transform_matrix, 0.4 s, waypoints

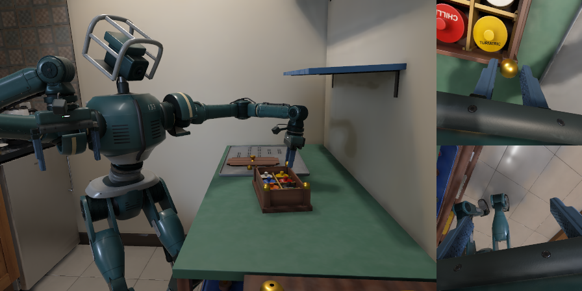R 372 -272 270, 0 0 -100, 0 -100 0, 110. L 360 537 88, -10 -14 -99, -81 59 0, 33. Base. Camera 1141 -403 443, -78 58 -22, 60 79 -5
right matrix: 1.000 -0.001 -0.001 0.372 -0.001 -1.000 0.000 -0.272 -0.001 0.000 -1.000 0.270; gripper: 0.110
left matrix: -0.580 -0.808 -0.104 0.360 -0.797 0.589 -0.135 0.537 0.171 0.004 -0.985 0.088; gripper: 0.033
base: 0.000 0.000 0.000

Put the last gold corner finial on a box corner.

right matrix: 1.000 -0.001 0.000 0.371 -0.001 -1.000 0.001 -0.273 0.000 -0.001 -1.000 0.270
left matrix: -0.588 -0.802 -0.106 0.360 -0.791 0.597 -0.132 0.537 0.169 0.007 -0.986 0.096
